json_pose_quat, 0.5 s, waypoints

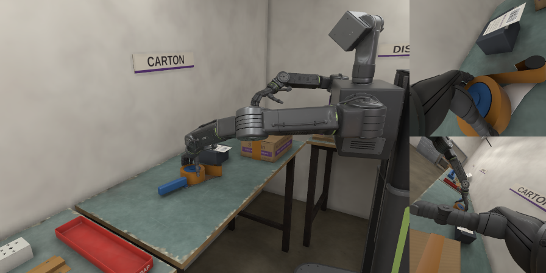R 438 -314 250, 22 26 -94, 61 72 34, 58, tips 96 -9 46, 18 61 105, 3 61 105, -10 61 102, -28 68 92. L 663 65 45, 1 0 -100, -65 76 -1, 81, tips 13 20 99, 18 -97 100, 4 -96 102, -11 -94 100, -24 -87 86. Base. Camera 232 1028 531, 34 -89 -30, -94 -35 -4
{"right": {"position": [0.438, -0.314, 0.250], "rotation": [0.060, 0.340, 0.924, 0.164], "gripper": 0.058, "thumb": [0.096, -0.009, 0.046], "index": [0.018, 0.061, 0.105], "middle": [0.003, 0.061, 0.105], "ring": [-0.010, 0.061, 0.102], "little": [-0.028, 0.068, 0.092]}, "left": {"position": [0.663, 0.065, 0.045], "rotation": [0.002, -0.349, 0.937, -0.003], "gripper": 0.081, "thumb": [0.013, 0.020, 0.099], "index": [0.018, -0.097, 0.100], "middle": [0.004, -0.096, 0.102], "ring": [-0.011, -0.094, 0.100], "little": [-0.024, -0.087, 0.086]}, "base": [0.000, 0.000, 0.000]}

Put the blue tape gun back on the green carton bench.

{"right": {"position": [0.439, -0.313, 0.250], "thumb": [0.097, -0.009, 0.046]}, "left": {"position": [0.686, 0.095, 0.042], "rotation": [0.001, -0.514, 0.858, -0.002], "thumb": [0.012, -0.009, 0.105], "index": [0.017, -0.076, 0.106], "middle": [0.004, -0.084, 0.104], "ring": [-0.009, -0.086, 0.102], "little": [-0.024, -0.087, 0.087]}}
